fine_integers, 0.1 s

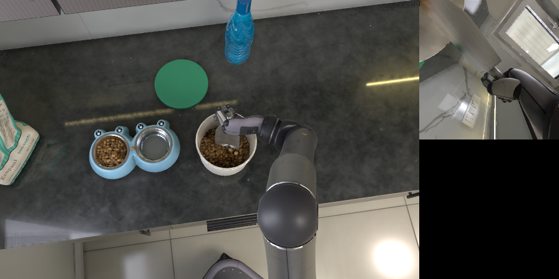R 446 -429 1116, 90 -39 -20, 41 91 9, 0, tips 37 61 84, 20 27 66, 6 34 55, -9 36 55. Camera 267 -147 1936, 17 -23 -96, -80 -60 0
44584,-42913,111615,4422,17198,-2270,0,3717,6072,8380,2032,2738,6572,555,3444,5493,-881,3559,5534

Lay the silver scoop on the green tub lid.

45182,-45285,111555,5921,18071,-780,20,3614,6122,8398,2173,2632,6078,555,3732,5324,-885,3597,5484
